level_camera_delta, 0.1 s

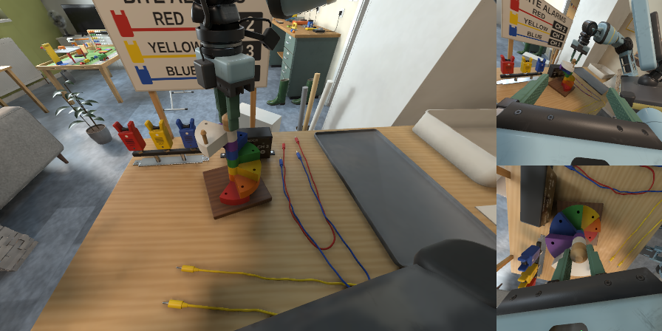R -41 184 310, 0 100 0, 59 0 -80, 28. L -358 92 6, 73 7 68, 67 -23 -70, 110. Base. Head -15 46. Camera 421, 0 72 69, 100 0 0

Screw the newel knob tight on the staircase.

R499503500500558500472 L500500501 B500500500 E499500
